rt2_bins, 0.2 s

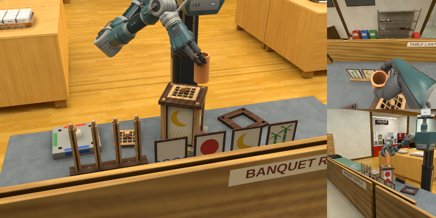R 518 -137 362, 17 59 -79, 97 -26 1, 45, tips 15 16 124, 23 76 125, 6 76 125, -10 42 56, -22 42 51. Base. Camera 1522 -503 800, -83 20 -51, 23 97 0

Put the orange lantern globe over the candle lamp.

0 127 81 131 128 128 110 173 128 128 128 128 128 128 128 128 128 128 128 128 128 128 128 128 128 128
